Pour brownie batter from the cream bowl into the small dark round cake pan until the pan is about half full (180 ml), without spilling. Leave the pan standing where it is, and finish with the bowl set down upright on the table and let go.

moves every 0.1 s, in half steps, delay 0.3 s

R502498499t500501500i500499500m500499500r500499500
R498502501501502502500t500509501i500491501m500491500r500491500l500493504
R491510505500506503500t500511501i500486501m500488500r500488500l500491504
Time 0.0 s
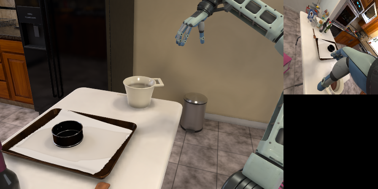C526 R549549470499600500410500456081t513490603i518589604m503590605r489590602l476588586e635556422

R482522513500512506500t500513501i500487501m500488500r500488500l501491504
R472532519502518509500t500506500i500495500m500495500r500495500l501493503
R464542526503524513500t500505500i500497500m500495500r500495500
R458546529502528514500t500505500i500498500m500498500
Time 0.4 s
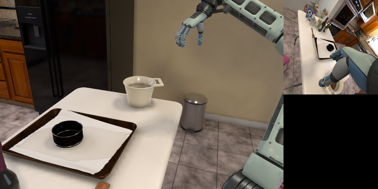C526 R548551471498600500409498458067t513499604i518578605m503580605r489580602l476580590e636556422

R457550530502530517500t500514500i500492500m500495500
R458550529503530516500t500504500i500499500m500499500
R461548529503532516500t500497500i500502500m500499500
R461548526503532516500
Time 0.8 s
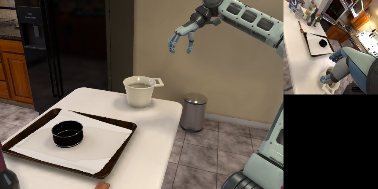C526 R539561477489599502403490476055t513506605i518573606m503575605r490574602l477575592e638557420

R467546523502532517500
R469544522502532517500
R472540522505532517500
R472538519503530516500
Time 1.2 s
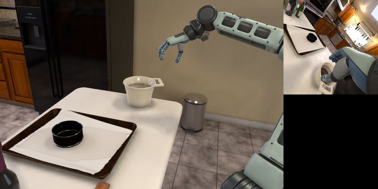C526 R530571483479598508402479498054t513507605i518573606m503573605r490574602l477575592e640556416

R475538517503530516500
R479536516503532516500
R482532513503532516500
R481532512503530516500
